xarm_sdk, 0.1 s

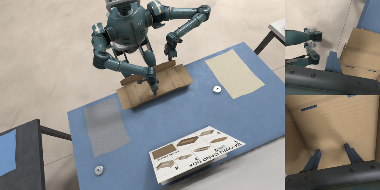R 472 -25 795, 0 0 -100, -100 5 0, 69. L 316 195 833, 0 -1 -100, 100 -4 0, 0. Base. Camera 945 -194 1776, -43 7 -90, 40 91 -11
right.set_servo_cartesian([471.8, -25.3, 794.8, -179.8, 0.2, -92.7])
right.set_gripper_position(537)
left.set_servo_cartesian([316.0, 195.0, 833.0, 179.9, 0.4, 87.5])
left.set_gripper_position(0)
base.move(0.0, 0.0, 0.0)

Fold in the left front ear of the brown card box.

right.set_servo_cartesian([471.3, -25.6, 780.8, -179.3, 0.1, -92.5])
right.set_gripper_position(538)
left.set_servo_cartesian([347.2, 192.6, 832.9, 180.0, 0.4, 87.5])
